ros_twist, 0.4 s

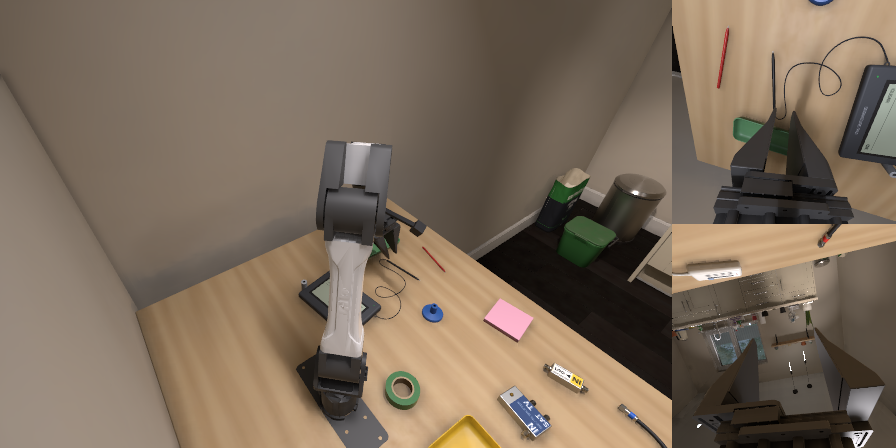R 350 -295 142, 94 6 -34, -6 100 1, 75. L 341 482 69, 19 -13 -97, -98 0 -20, 20. Camera -111 69 655, 44 63 -64, 82 -58 0

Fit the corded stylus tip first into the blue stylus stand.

right_twist: {linear: {x: 0.000, y: 0.000, z: 0.000}, angular: {x: 0.00, y: 0.00, z: 0.00}}
right_gripper: {position: 0.075}
left_twist: {linear: {x: 0.075, y: -0.043, z: -0.027}, angular: {x: -0.75, y: 0.28, z: 0.21}}
left_gripper: {position: 0.017}
